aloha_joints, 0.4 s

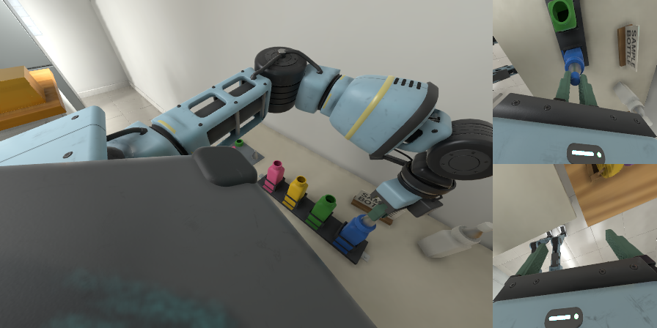R joints 122 80 -86 129 -80 100 -130, 352 -363 251, 0 -1 -100, 0 -100 1, 110. L joints 122 19 -101 91 99 -83 -34, 502 59 190, 0 1 -100, 97 -25 0, 17. Torso joints 446. Base. Head 58 47. Camera 133 68 559, 36 59 -73, 85 -52 0
[2.131, 0.340, -1.758, 1.595, 1.728, -1.446, -0.599, 0.15, 2.135, 1.397, -1.494, 2.256, -1.389, 1.750, -2.266, 1.00, 0.446, 0.000, 0.000, 0.000, 1.020, 0.812]

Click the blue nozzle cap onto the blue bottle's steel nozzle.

[2.105, 0.339, -1.770, 1.591, 1.706, -1.428, -0.600, 0.00, 2.135, 1.393, -1.494, 2.250, -1.389, 1.751, -2.267, 1.00, 0.445, 0.000, 0.000, 0.000, 1.019, 0.812]
